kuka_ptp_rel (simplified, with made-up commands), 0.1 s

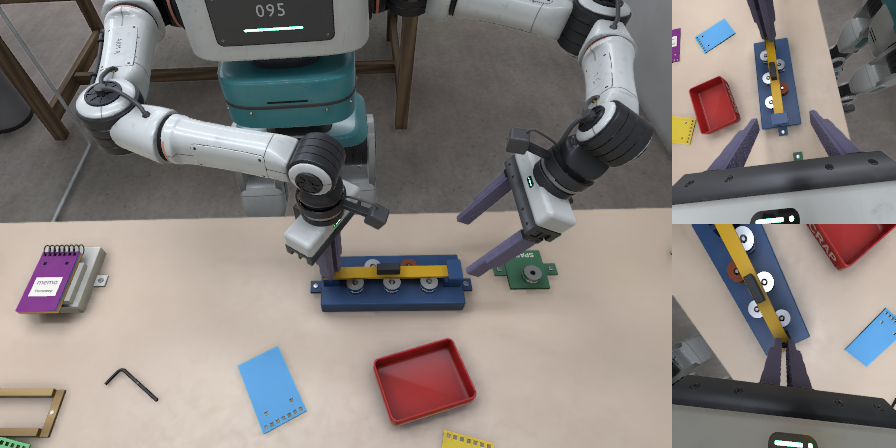R joints 88 -3 -90 70 -92 89 -161, 465 75 72, 0 0 -100, 81 -58 0, 9. L joints 75 68 -69 91 -69 87 -69, 461 307 125, -2 -47 -88, -100 4 0, 90. Torso joints 382. Base. Camera 851 111 730, -59 -3 -81, 2 100 -5

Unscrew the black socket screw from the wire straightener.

R: PTP_REL {A1 0.00, A2 0.00, A3 0.00, A4 0.00, A5 0.00, A6 0.00, A7 -0.47}
R: GRIP(23.7)
